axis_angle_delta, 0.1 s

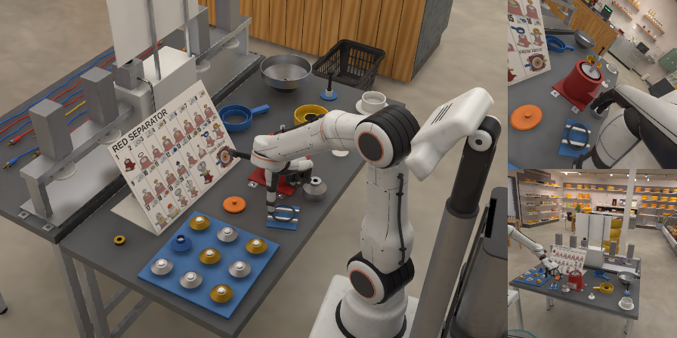R 403 -309 865, 0 -1 -100, -8 -100 1, 118, tips 21 -3 177, 34 136 178, 9 136 178, -14 57 94, -30 55 85. Base. Camera -19 949 2086, 29 -71 -65, -93 -38 0

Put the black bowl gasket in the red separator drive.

position: 0.0 0.0 -2.1; rotation: -0.62 -0.78 -0.10 0.3; gripper: 11.8; thumb: 0.0 0.0 -0.1; index: 0.0 0.0 0.1; little: 0.0 0.0 0.0
base: 0.0 0.0 0.0
